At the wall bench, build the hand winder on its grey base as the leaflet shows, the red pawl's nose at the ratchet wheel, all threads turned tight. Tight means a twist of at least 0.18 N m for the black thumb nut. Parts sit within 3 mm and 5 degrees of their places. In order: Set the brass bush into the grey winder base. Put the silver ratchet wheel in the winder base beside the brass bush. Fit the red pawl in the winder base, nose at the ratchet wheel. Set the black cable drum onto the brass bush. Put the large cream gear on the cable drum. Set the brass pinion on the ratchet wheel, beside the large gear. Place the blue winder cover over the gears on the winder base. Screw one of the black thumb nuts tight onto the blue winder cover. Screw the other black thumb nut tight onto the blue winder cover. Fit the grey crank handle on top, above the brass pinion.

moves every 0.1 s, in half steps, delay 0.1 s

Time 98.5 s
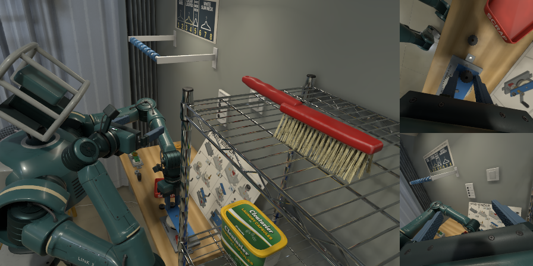C528 R467586425547507588588501453110e477641348 L482695460501600502578499563036e449620524

L500500500500492500500
L500500500498454501500
L500500500499414503500
L500500500501394502500
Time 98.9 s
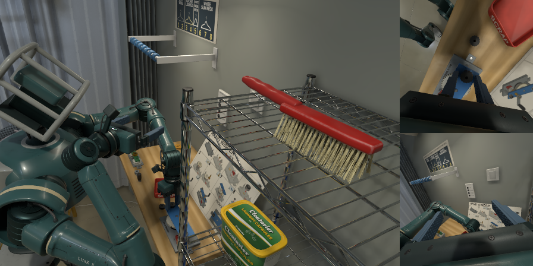C528 R467586424547507588588501453110e477641348 L482695460500600501568499574036e449620525

L500502500501390502500
L500500500500390500500e499488498
L500500500498390501500
L499500498499390503500
